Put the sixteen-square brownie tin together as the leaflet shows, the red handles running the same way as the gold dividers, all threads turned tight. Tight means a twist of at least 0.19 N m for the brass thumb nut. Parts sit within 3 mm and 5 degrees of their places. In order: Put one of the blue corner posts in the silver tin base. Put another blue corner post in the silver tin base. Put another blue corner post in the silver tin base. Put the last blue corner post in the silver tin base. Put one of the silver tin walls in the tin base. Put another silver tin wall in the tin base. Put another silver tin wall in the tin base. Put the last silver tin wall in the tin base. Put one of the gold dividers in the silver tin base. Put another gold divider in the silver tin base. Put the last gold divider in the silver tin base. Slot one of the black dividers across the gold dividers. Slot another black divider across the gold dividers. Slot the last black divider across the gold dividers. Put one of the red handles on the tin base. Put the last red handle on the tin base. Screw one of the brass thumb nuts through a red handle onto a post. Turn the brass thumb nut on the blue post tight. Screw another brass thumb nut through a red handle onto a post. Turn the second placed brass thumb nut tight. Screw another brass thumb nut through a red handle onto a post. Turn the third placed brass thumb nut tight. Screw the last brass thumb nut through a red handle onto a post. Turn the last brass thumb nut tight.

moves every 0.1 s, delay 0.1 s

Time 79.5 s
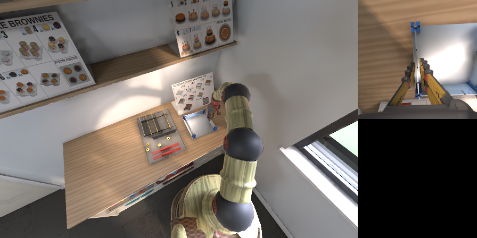C556 R570741419500600500407500463013e559596344

R496461497500500500503
R479462495
R458469493
R440480491
R431490490499500500503
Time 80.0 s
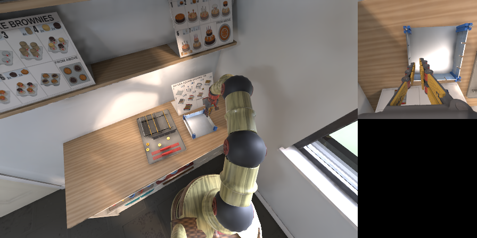C556 R555725417500600500407501464015e550583339

R428497488499500500496
R429498489500500501500
R430498488
R431498488
R431499488500499501500
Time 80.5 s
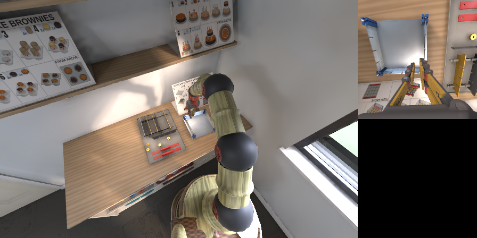C556 R518724412501600500407501464011e531580336

R430499489
R430498490
R431498489
R431498488
R431498489
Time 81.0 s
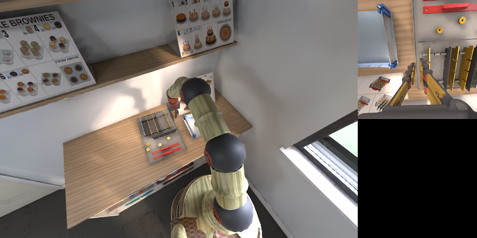C556 R482724406501600500407501463011e511583333

R431498489
R431498489
R431498489
R431498489
R432501489
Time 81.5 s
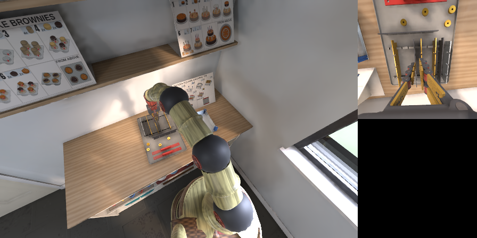C556 R445724401501600500407501463011e492591330

R434504489
R445513491
R459519493
R479521496
R494515498
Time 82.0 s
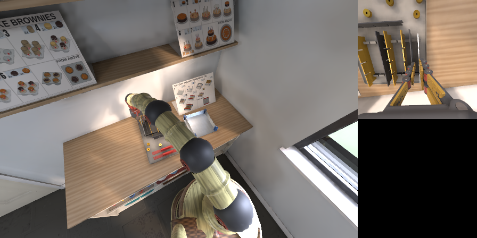C556 R420732397501600500407501463011e479607328

R502507500
R503500499501499501500
R502498499
hold
hold
